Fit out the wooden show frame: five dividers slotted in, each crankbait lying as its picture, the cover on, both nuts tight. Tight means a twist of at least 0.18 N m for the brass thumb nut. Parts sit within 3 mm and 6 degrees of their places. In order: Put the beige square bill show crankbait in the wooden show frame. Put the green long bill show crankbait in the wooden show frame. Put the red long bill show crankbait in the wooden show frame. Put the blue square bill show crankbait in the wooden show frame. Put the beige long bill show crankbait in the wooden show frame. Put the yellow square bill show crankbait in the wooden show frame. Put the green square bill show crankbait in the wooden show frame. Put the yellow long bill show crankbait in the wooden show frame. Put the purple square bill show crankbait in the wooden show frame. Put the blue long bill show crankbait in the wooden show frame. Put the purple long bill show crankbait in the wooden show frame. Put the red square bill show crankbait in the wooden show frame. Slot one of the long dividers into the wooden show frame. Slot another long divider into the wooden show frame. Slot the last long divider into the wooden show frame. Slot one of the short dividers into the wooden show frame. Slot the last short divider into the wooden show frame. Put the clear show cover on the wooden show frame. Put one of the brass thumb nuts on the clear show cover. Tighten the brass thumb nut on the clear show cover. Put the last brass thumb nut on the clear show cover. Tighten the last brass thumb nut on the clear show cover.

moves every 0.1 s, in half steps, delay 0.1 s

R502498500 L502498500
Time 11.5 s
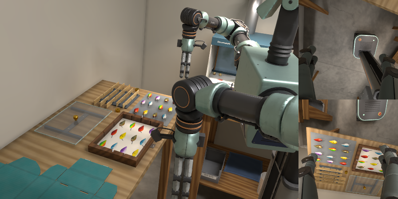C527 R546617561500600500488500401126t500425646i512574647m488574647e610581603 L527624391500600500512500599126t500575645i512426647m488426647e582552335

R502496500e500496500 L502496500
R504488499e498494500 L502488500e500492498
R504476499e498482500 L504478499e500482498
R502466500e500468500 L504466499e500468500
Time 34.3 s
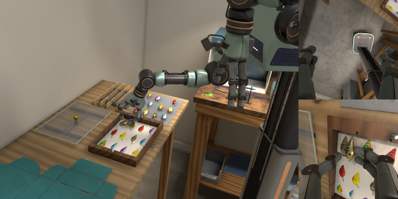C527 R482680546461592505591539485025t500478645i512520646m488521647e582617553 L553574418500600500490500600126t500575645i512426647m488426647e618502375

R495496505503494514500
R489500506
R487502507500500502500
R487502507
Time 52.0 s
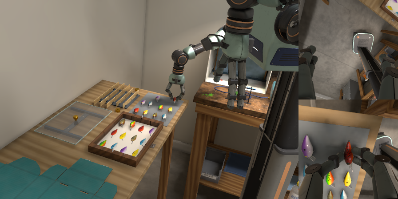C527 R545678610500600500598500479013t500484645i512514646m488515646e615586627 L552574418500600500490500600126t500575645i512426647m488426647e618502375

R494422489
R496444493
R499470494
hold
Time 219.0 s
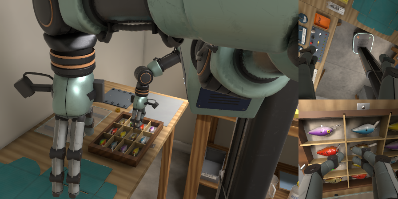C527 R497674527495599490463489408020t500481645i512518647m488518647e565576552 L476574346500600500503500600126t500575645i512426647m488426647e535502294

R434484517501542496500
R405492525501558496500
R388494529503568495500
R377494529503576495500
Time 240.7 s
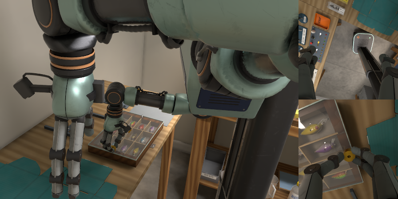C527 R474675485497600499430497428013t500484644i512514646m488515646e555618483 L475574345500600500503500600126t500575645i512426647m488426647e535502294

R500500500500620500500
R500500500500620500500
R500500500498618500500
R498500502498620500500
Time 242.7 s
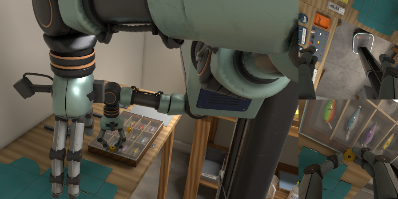C527 R473675485502600499598498520017t500482645i512516647m488517647e551619483 L475574345500600500503500600126t500575645i512426647m488426647e535502294

Rt500492500i500510500m500507500
Rt500495500
Ri500504500
R502498500500474502500m500501500
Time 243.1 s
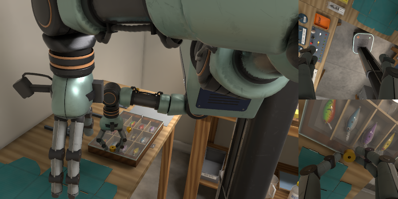C527 R472676485503600499598498519031t500475645i512524647m488523647e551619483 L475574345500600500503500600126t500575645i512426647m488426647e535502294

R502496498501430504500
R502496498501398506500
R504498499501388504500
R504498499500386502500
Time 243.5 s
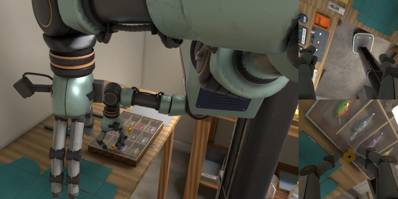C527 R472675484500600500581500559033t500475645i512525647m488525647e552619481 L475574345500600500503500600126t500575645i512426647m488426647e535502294

R504498499500384500500
R504500501500384500500
R505500503500386498500
R505498503500388500500
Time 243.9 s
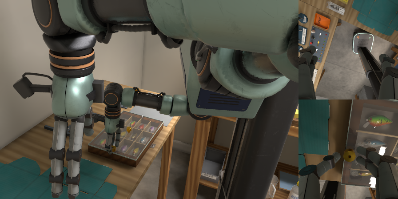C527 R473675484499600500508500600033t500475645i512525647m488525647e553619481 L475574345500600500503500600126t500575645i512426647m488426647e535502294

R504498501498388500500
R505500503498386500500
R505500503500386500500
R505498503500386500500
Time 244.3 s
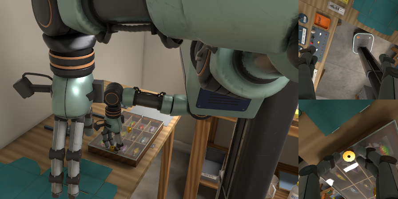C527 R473675484500600500431500573033t500475645i512525647m488525647e553619482 L475574345500600500503500600126t500575645i512426647m488426647e535502294

R503498503500388500500
R501498504500386500500
R501500504500386500500
R503500503500388500500
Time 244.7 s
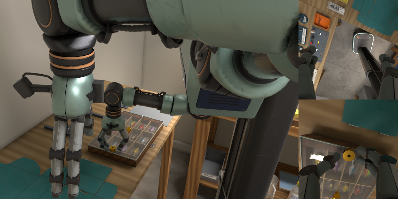C527 R473675485500600500400500496033t500475645i512525647m488525647e553619482 L475574345500600500503500600126t500575645i512426647m488426647e535502294

R503498503500386500500
R501498504500388500500
R498498502500388500500
R500500502500388500500
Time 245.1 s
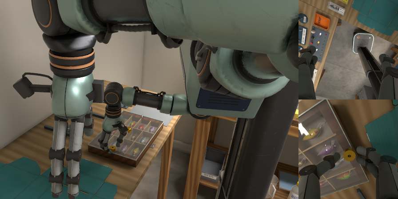C527 R473675485500600500436500423033t500475645i512525647m488525647e553619483 L475574345500600500503500600126t500575645i512426647m488426647e535502294

R500500502500388500500
R500498502500386500500
R498498500500384500500
R498498500500386500500
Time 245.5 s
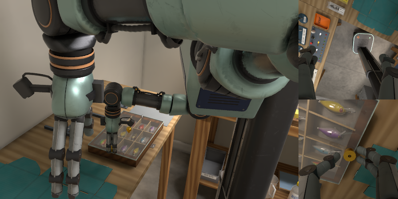C527 R473675485500600500515500401033t500475645i512525647m488525647e552619483 L475574345500600500503500600126t500575645i512426647m488426647e535502294

R500498500500388500500
R502498500498388500500
R502498500498400500500t500504501i500495500m500495500
R502498500500432500500
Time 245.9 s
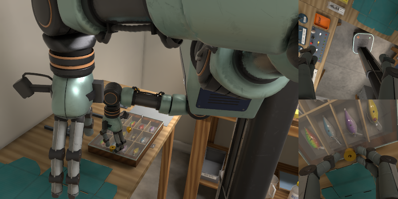C527 R472675485500600500583500445033t500475645i512525647m488525647e552619482 L475574345500600500503500600126t500575645i512426647m488426647e535502294

R502500500500470500500t500504500i500495500m500495500
R500500502500492500500t500505500i500495500m500495500
Rt500506500i500495500m500495500
R502498502i500495500m500499500
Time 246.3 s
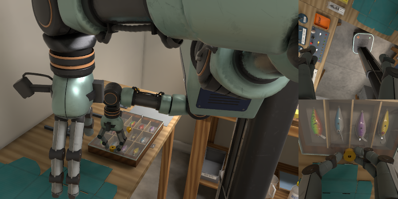C527 R472675485500600500596500474023t500479645i512520647m488520647e552619482 L475574345500600500503500600126t500575645i512426647m488426647e535502294

Rt500505500i500499500
R502498502500514500500t500506497i500495498m500494498
R502500502500556500500t500515493i500488495m500486495
R503500503500594502500t500519491i500485494m500483494
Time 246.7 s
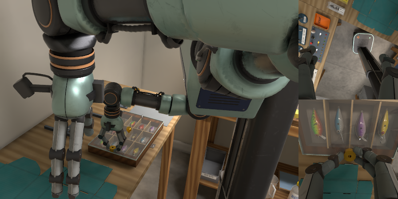C527 R472675485500600500595500470018t500483646i512518647m488519647e552619482 L475574345500600500503500600126t500575645i512426647m488426647e535502294

R503498503500612502500t500517492
R505498503500612500500i500486495
R505498503500614500500
R502498502500616500500t500517492
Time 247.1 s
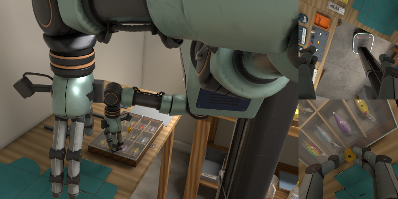C527 R473675485500600500549500413014t500485645i512516646m488517646e552619482 L475574345500600500503500600126t500575645i512426647m488426647e535502294

R504498501500616500500
R504498501500614500500t500519491i500485494m500484494
R502498502500614500500
R502498500500612500500t500517492i500487495m500486495
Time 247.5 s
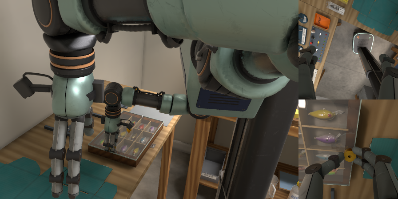C527 R473676485501600500466500406014t500485645i512516646m488517646e553619483 L475574345500600500503500600126t500575645i512426647m488426647e535502294

R502498500500614502500t500519491i500485494m500485494
R502498500500614502500t500522489i500483493m500483493
R502498500500616500500t500524487i500481492m500481492
R500498500500614500500
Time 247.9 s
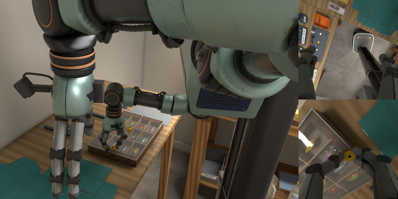C527 R474676485500600500407500463014t500485645i512516646m488516646e553619483 L475574345500600500503500600126t500575645i512426647m488426647e535502294

R500498500500612500500
R500498500500614500500
R498498500500614500500
R498498500500616500500
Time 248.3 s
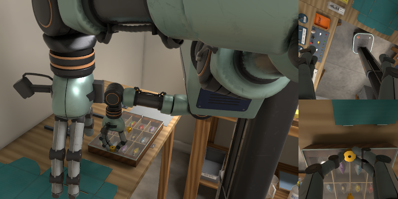C527 R474676484500600500410500544014t500485645i512515646m488516646e553619482 L475574345500600500503500600126t500575645i512426647m488426647e535502294

R498498500500614500500
R498498502500614500500
R498498502500614500500
R498498502500612500500
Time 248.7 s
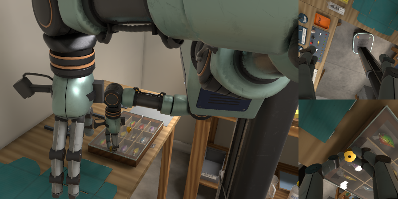C527 R473676484500600500475500597014t500485645i512515646m488516646e553619481 L475574345500600500503500600126t500575645i512426647m488426647e535502294

R499498504500614500500
R499498504500616500500
R499498504500614500500
R499498504500614500500
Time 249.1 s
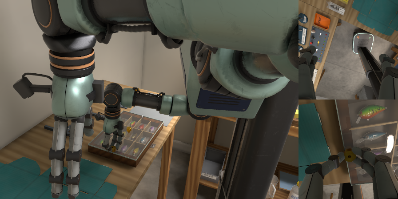C527 R473676484500600500556500583013t500485645i512515646m488516646e552619481 L475574345500600500503500600126t500575645i512426647m488426647e535502294

R501498504500610500500t500519491i500485494m500484494
R501498504500578500500t500508497i500494498m500494498
R501498504500538500500t500499500i500501500m500501500
R502498502500514502500t500498500i500502500m500502500
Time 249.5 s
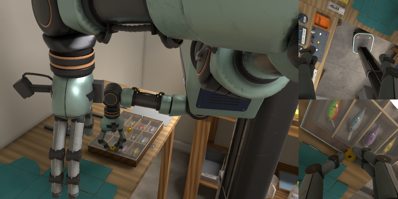C527 R472676484500600500597500525014t500485645i512516646m488517646e552619482 L475574345500600500503500600126t500575645i512426647m488426647e535502294

R502498502t500497500i500503500m500502500
R502498502500500500500t500496500i500504500m500503500
Rt500493500i500507500m500506500
Rt500493500m500507500
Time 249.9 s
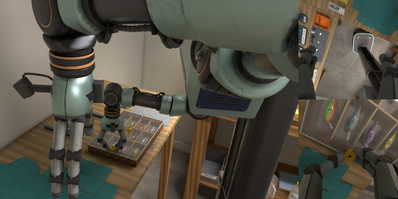C527 R472675485500600500598500518021t500482645i512519646m488520647e552619481 L475574345500600500503500600126t500575645i512426647m488426647e535502294

R502500502500470500500i500504500m500505500
R504498499500424500500i500501500m500501500
R504498499500396500500
R504498499500386500500
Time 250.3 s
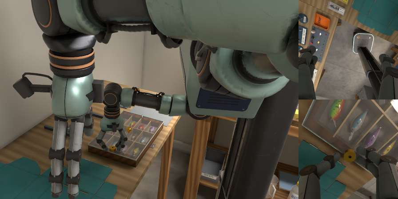C527 R472675485500600501590500543033t500475645i512525646m488526647e552619481 L475574345500600500503500600126t500575645i512426647m488426647e535502294

R504498499500386500500
R504498501500386500500
R504500501498386500500
R504500501498386500500
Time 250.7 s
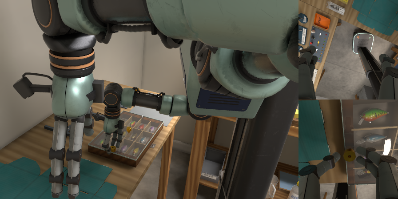C527 R473675484500600501528500596033t500475645i512524646m488525647e552619481 L475574345500600500503500600126t500575645i512426647m488426647e535502294

R507498503500384500500
R507498503500386500500
R504500501500386500500
R505500503500388500500
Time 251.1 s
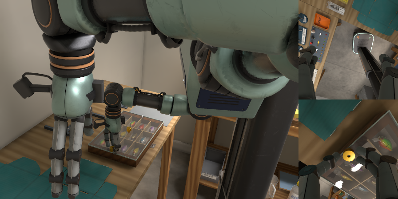C527 R473675484500600500446500584033t500475645i512524646m488525647e553619481 L475574345500600500503500600126t500575645i512426647m488426647e535502294

R503498503500386500500
R503498503500384500500
R503498503500384500500
R503500503500386500500
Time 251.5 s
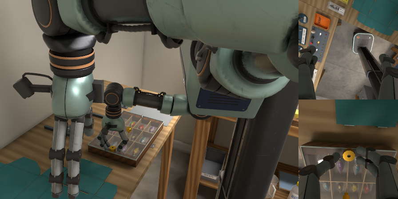C527 R474675485500600500401500517033t500475645i512524646m488525647e553619482 L475574345500600500503500600126t500575645i512426647m488426647e535502294

R501500504500386500500
R501498504500386500500
R501498504500386500500
R501498504500388500500
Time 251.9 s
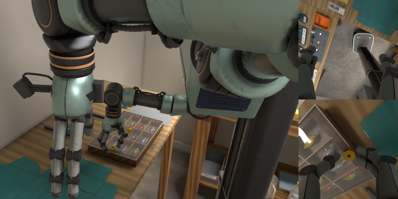C527 R473675485500600500423500437033t500475645i512524646m488525647e553619482 L475574345500600500503500600126t500575645i512426647m488426647e535502294

R500498502500386500500
R498498502500386500500
R498500502500388500500
R500500500500388500500
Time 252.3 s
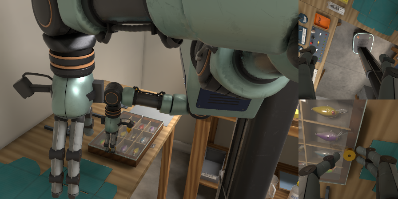C527 R473675485500600500497500400033t500475645i512524646m488525647e553619483 L475574345500600500503500600126t500575645i512426647m488426647e535502294

R500500500500386500500
R500498500500384500500
R500498500500388500500
R502498500500402500500t500504500i500496500m500495500
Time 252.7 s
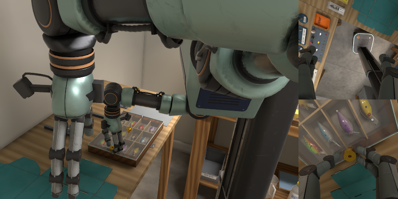C527 R473676485500600500572500431033t500475645i512524646m488525647e552619482 L475574345500600500503500600126t500575645i512426647m488426647e535502294

R502500500500440500500
R502500500500472500500i500496500m500495500
Rt500504500i500496500m500495500
R502498502t500504500i500496500m500495500
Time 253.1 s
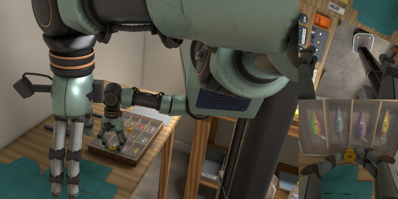C527 R472676485500600501596500473025t500478645i512521646m488520647e552619482 L475574345500600500503500600126t500575645i512426647m488426647e535502294

Ri500496500m500495500
Rt500504500i500495500m500500499
R500498502500508500500t500499500i500499500m500498499
R501500504500548500500t500509497i500493498m500491497
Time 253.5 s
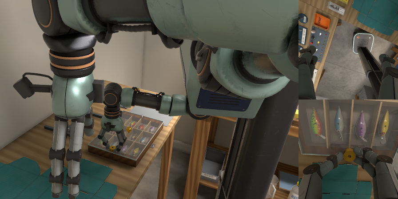C527 R473676485500600501596500474019t500481645i512518647m488518647e552619482 L475574345500600500503500600126t500575645i512426647m488426647e535502294

R503500503500590500500t500517492i500487494m500484494
R503498503500610502500t500515494i500489495m500485495
R503498503500614502500t500516493i500488495m500483494
R502498502500612500500t500516493m500483494
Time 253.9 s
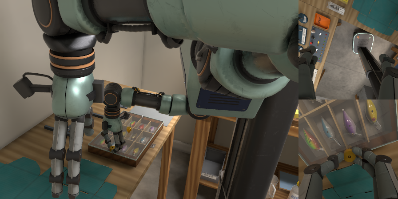C527 R473676485501600501568500427016t500484644i512516646m488517646e552619482 L475574345500600500503500600126t500575645i512426647m488426647e535502294

R502498502500614500500t500519491i500486494m500481492
R502498502500612502500t500522489i500484493m500479491
R502498502500614502500
R502498502500616500500t500522489
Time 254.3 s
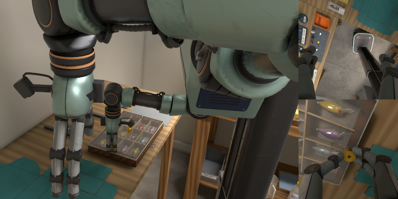C527 R473676485500600500492500400015t500484644i512515645m488517646e553619482 L475574345500600500503500600126t500575645i512426647m488426647e535502294

R502498502500614500500
R502498502500614500500
R502498500500614500500
R502498500500614500500
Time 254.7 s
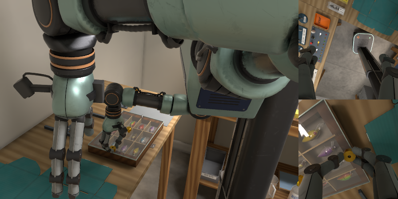C527 R474676485500600500420500440014t500484644i512515645m488516646e553619483 L475574345500600500503500600126t500575645i512426647m488426647e535502294

R502498500500614500500
R500498500500614500500
R500498500500614500500t500521489i500485494m500481492
R500498500500614500500t500522489
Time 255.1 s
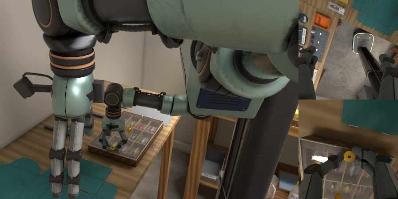C527 R474676484500600500402500521014t500484644i512515645m488516646e553619482 L475574345500600500503500600126t500575645i512426647m488426647e535502294

R500498500500614500500i500484494m500480492
R500498500500614500500t500519491i500487495m500483493
R500498500500616500500t500515494i500490497m500486495
R498498500500616500500
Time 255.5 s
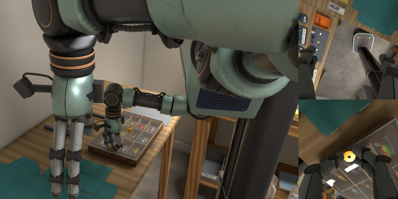C527 R473676484500600500450500587014t500484644i512515645m488516646e553619481 L475574345500600500503500600126t500575645i512426647m488426647e535502294

R498498502500612500500t500518492i500488496m500484494
R498498502500612500500t500522489i500485494m500481492
R498498502500614500500t500523488i500484493m500480491
R498498502500616500500
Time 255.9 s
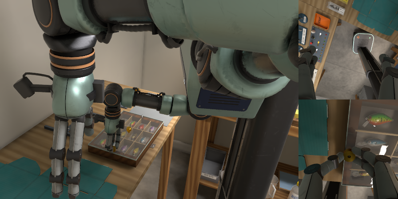C527 R473676484500600500532500595014t500484644i512515646m488516646e552619481 L475574345500600500503500600126t500575645i512426647m488426647e535502294

R499498504500612502500
R501498504500610502500t500520490i500485494m500481492
R501498504500584500500t500509496i500493497m500491497
R500498502500546500500t500499500i500501500m500501500
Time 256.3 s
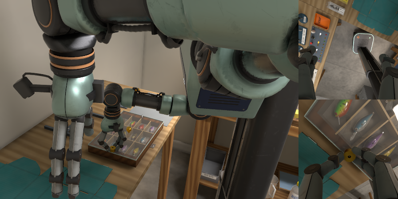C527 R473676484500600500592500539014t500484644i512515646m488516646e552619481 L475574345500600500503500600126t500575645i512426647m488426647e535502294

R500498502500518500500t500498500i500502500m500502500
Rt500497500i500503500m500502500
Rt500496500i500503500m500503500
Rt500494501i500506500m500505500
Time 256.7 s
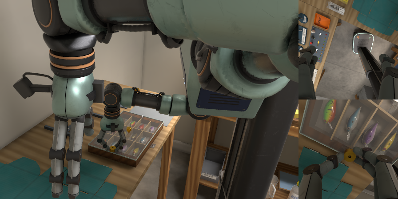C527 R472676485500600500598500518019t500482644i512518646m488519647e552619482 L475574345500600500503500600126t500575645i512426647m488426647e535502294

Ri500507500m500506500
R502498502500474500500t500496501i500505501m500504500
R504498499500430500500m500502500
R504498499500398500500t500498500
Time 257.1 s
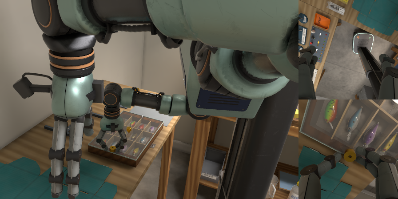C527 R472676485500600500597500526031t500477645i512524646m488525647e552619482 L475574345500600500503500600126t500575645i512426647m488426647e535502294

R504498499500388500500m500499500
R504496499500386500500t500499500
R504498501500388500500
R506498501500388500500
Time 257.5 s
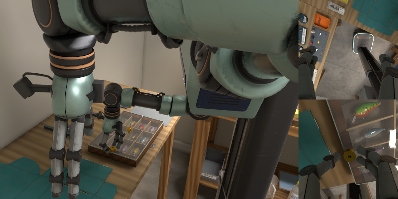C527 R473675484500600500549500587033t500475645i512525647m488525647e552619481 L475574345500600500503500600126t500575645i512426647m488426647e535502294

R507498503498386500500
R505498503498386500500
R505500503500386500500
R504500501500386500500
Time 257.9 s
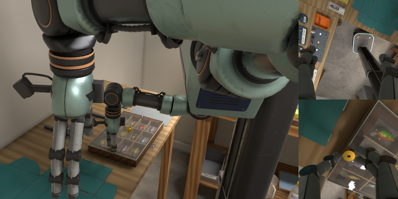C527 R473675484500600500468500595033t500475645i512525647m488524647e553619481 L475574345500600500503500600126t500575645i512426647m488426647e535502294

R504500501500386500500
R505498503500386500500
R503498503500384500500
R503500503500386500500
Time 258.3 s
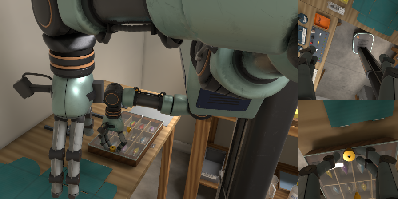C527 R474675484500600500408500539033t500475645i512525647m488524647e553619481 L475574345500600500503500600126t500575645i512426647m488426647e535502294

R501500504500386500500
R501498504500384500500
R501498504500386500500
R501498504500388500500
